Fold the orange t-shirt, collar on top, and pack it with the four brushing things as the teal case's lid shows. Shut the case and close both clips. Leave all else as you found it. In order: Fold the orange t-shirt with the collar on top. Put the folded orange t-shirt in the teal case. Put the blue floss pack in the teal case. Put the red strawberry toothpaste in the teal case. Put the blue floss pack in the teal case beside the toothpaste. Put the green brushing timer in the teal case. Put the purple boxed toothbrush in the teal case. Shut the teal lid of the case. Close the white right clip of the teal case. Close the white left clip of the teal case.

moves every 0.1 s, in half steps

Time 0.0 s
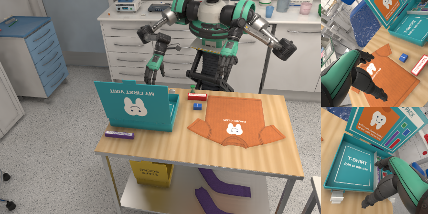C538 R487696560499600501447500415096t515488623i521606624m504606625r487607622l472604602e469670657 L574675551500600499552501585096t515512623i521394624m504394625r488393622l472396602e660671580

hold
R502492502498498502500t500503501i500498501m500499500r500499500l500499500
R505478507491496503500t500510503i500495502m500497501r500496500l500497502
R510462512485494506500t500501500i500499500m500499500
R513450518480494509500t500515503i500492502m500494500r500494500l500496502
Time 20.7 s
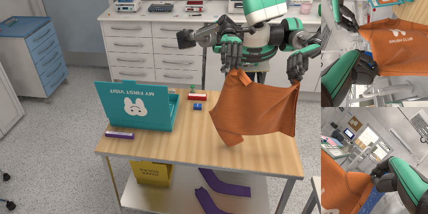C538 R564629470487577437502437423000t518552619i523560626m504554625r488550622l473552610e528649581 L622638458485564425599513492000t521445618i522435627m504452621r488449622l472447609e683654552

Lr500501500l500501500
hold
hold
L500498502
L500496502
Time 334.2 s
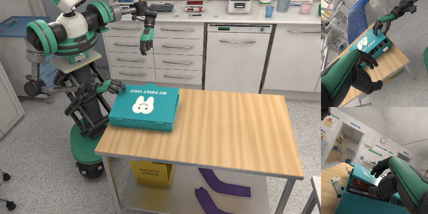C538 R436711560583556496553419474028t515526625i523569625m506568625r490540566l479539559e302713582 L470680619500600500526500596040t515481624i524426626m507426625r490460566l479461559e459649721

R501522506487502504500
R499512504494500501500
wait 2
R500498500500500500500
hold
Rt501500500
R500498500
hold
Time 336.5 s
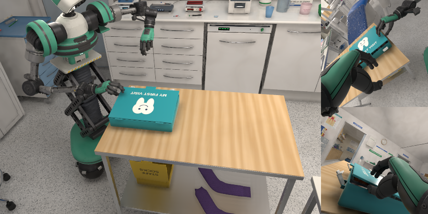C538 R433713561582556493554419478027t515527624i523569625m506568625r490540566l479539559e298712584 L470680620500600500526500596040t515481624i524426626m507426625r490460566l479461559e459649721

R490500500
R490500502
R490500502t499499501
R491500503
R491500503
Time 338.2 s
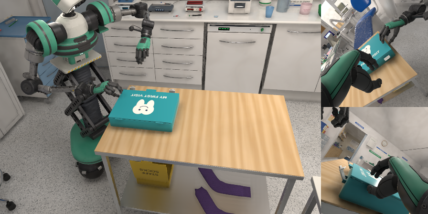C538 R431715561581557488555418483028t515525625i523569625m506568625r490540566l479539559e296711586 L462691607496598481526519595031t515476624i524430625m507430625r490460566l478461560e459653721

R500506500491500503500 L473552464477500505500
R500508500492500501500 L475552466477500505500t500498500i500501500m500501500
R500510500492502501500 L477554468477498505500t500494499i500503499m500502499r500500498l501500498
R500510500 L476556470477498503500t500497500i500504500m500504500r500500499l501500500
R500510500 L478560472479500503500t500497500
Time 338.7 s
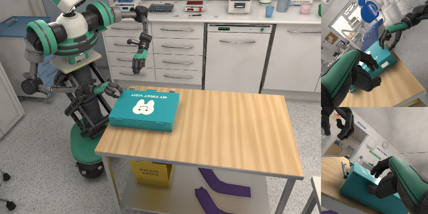C538 R431717561580557484556418488028t515525625i523569625m506568625r490540566l479539559e296711587 L456705598493593463525538589020t515470624i524435625m507434625r490460565l479461559e459660719

R500512500 L478560474481500503500t500498501i500503501m500504501r500500501l500500501
R502512500 L479560477483500504500t500498500i500501500m499500500
R502512500 L483556481483500504500t500494499i500503499m500502499r500500498l500500498
R500510500 L488546486486500502500t499500500i500501500m500501500r500500501l501500500
R500506500 L491534491490500500500t500497499i500503499m500503499r500500499l500500499
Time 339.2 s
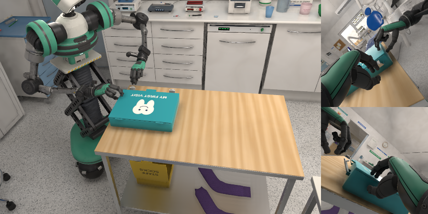C538 R431720561580557484556418488028t515525625i523569625m506568625r490540566l479539559e296712587 L452719592490586450524551583012t515466624i524439625m506438625r490460565l479461558e456671717

R500502500 L495518495t500501501i500499501m500500501r500500501l500500501
R500502500 Li500499500
hold
hold
R500502500 L501498496
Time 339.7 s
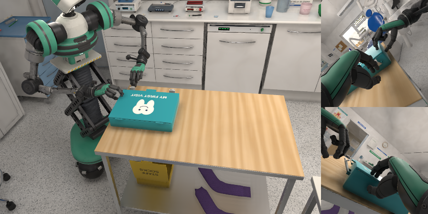C538 R431721561580557484556418488029t515525625i523569625m506569626r490540566l479539559e296711587 L451721592491585448524553582014t515467625i524438625m506438626r490460566l479461559e455674716

R500504500 L499500492
R500506500 L498500490e507498491
Ri501499500 L497500491
Rm500498499
R502506500500500502500
Ri500498500
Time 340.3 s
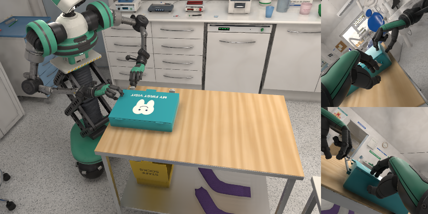C538 R431721561580557483556418489030t515525625i524569625m506570625r490540566l479539559e296712587 L451721590491585448524553582014t515467625i524438625m506438626r490460566l479461559e457674715

hold
R500504500m500497500
Ri499497500m500496500 L500500498
L501500494
Rm500496499 L499500492
Ri500497500m500496499 L498500488
Rm500495499 L496500483
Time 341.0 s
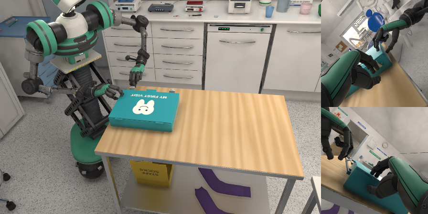C538 R431721561580557483556418489029t515525625i524569626m506570626r490540566l479539559e296711587 L450720588491585448524553581012t515467625i524438625m506442624r490460566l479461559e457674714

L497500481
Ri500497499 L497502479m500495502
L497504479m500493503
Rm500495498 L497506479
Ri499497499 L497508479m500494503
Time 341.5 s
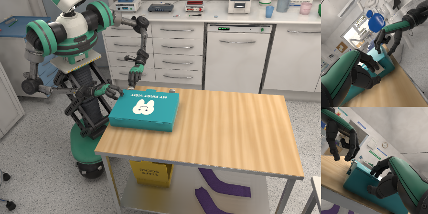C538 R431721561581557483556418489029t515525625i524568626m507569626r490540566l479539559e296712587 L449720584490584447524553581015t515467625i524438625m506436626r490460566l479461559e458675711

L497506479m500499501
L498496484m500502499
L498496486
Ri500497499m500495498 L498498486m500496501
L500498488m500493503
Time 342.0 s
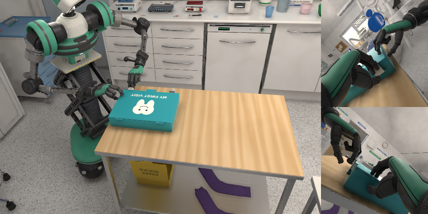C538 R431721562580557483556418489028t515525625i523568625m506569625r490540566l479539559e296712587 L449719581490585448524553581010t515467625i524438625m506446622r490460566l479461559e459676707

Lm501490504
Lm501487504
Rm500494499 Lm501486505
Lm501484505
L501500494m501483506
L506500503m500481506
Ri500498500 L510500514m500481505
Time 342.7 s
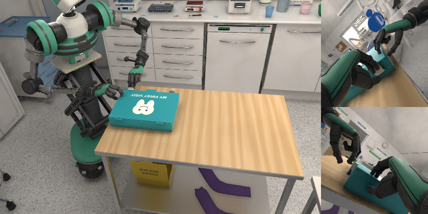C538 R431721561581557483556418489028t515525625i524568625m507568625r490540566l479539559e296712587 L450719582490585448524553581013t515467625i524438625m506440625r490460566l479461559e459676708

L515500522m500482504
L514500528
L516502531m500497501
Ri500498500m499494498 L516502529m500510498
L509502518m500512497
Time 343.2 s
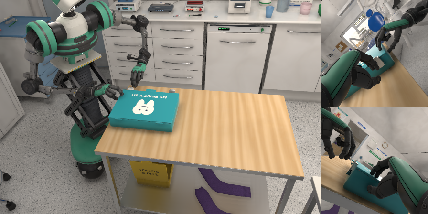C538 R431721561581557483556418489028t515525625i524568625m507569625r490540566l479539559e296712587 L453720589491585448524553581017t515467625i524438625m506431627r490460566l479461559e457674713

Lm500510497
L500500500
hold
Lm500501500
Ri500499500
R500506498i500498500 L502500500
R500496498 L514500500
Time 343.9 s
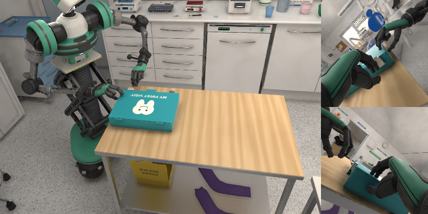C538 R431721561581557483556418489028t515525625i524568626m506568625r490540566l479539559e296711587 L453720590491585448524553581014t515467625i524438625m506439625r490460566l479461559e457674714

R498484500t500501499m499493498 L528498500
R498470500499500504500t500501500 L543498498
R500460500501500506500t500502500i500499500m500499501 L551498500
R506456499504500517500m501503502 L557500497
R514456498506498525500t500502500 L558500493e507510481
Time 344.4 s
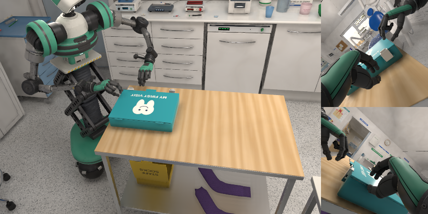C538 R431713561575564484562423487023t515527625i524565626m506564625r490540566l479539559e297712586 L465719589490585448524553581014t515467625i524438625m506439625r490460566l479461559e457676713

R523458495507498531500 L556502490e508510477
R529464496507500533500i500499500m500499500 L558500491e508510477
R533472495507500533500t500502500m500499500 L556500490
R535482495507500533500i500498500 L556500490500498502500
R542490492507500531500t500505499i500497499m500498499r500500499 L558500491500496502500
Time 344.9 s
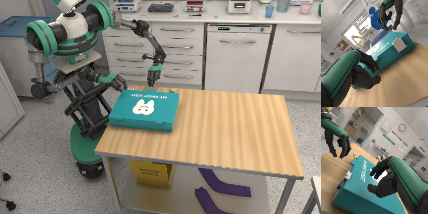C538 R438707560555583489581444483020t516529624i524564626m506564625r490540566l479539559e313715578 L479719587490585448523553581014t515467625i524438625m506439625r490460566l479461559e458679706

R548496493507500531500t499502500i500498500m500499500r499500500 L558502489502494502500
R556498490505498533500t500504499i500498499m500498499 L561502487502492502500
R564498492505498533500t499500500i500499500m500499500 L559502487501492504500
R570500490507500533500t500503500e607462450 L558504489501492504500
R572502491507500531500t500500501r501500500e601444436 L556502488501494504500
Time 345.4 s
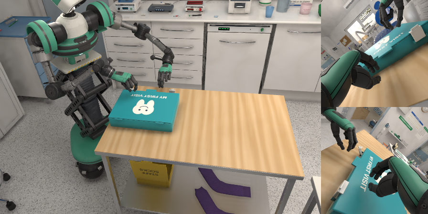C538 R452708558529596494594470481014t515533624i524562625m506562625r489540566l479539559e339710568 L494720584490585448516553583014t515467625i524438625m506439625r490460566l479461559e460682698

R573502487506500529500t500502500m500499500e591432431 L554504488502494502500
R573504489506500525500t500499500e586428442 L550502487
R576506489505500521500e580426456 L548504487500496500500
R578512490504500517500e575426471 L547502487
R566518492502500512500e564442490 L538502488
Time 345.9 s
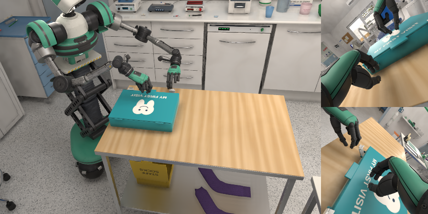C538 R470710554509600498598491480014t515533624i524562625m506561625r491540566l479539559e360692555 L507721581490585448513553584014t515467625i524438625m506439625r490460566l479461559e462682687

R548524493502500510500 L528502490
R527528496 L515502492
R512530500 L505498493
R502520500500500500500
hold
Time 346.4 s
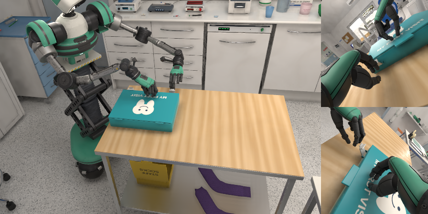C538 R475715554504600499598495480013t515533624i524561625m506561625r491540566l479539559e367688557 L509721579490585448513553584014t515467625i524438625m506439625r490460566l479461559e463682682

hold
L502502500
hold
Rt500499501
L500498498
R500506500 L499498496
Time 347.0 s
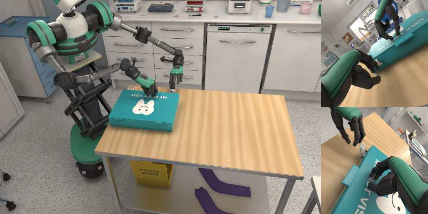C538 R475715554504600499598495480013t515533625i524561625m506561625r491540566l479539559e367688557 L509721579491585448513553584014t515467625i524438625m506439625r490460566l479461559e463682682

Rt501498500 L499500492
L498500488
L498500486
R498508500 L496500483
Rt501498501 L497502481
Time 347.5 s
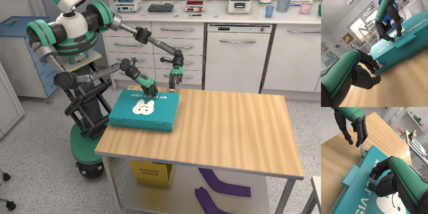C538 R475715554505600498598495481013t514533624i524561625m506561625r491540566l479539559e367688557 L509720576491584447513554583012t515467625i524438625m506442624r490460566l479461559e463682680

L497504481m500496502
L497506479m500495502
Rt502496501 L495508479m500494503
R502508498 L495510477m500494503
L495512479m500496502
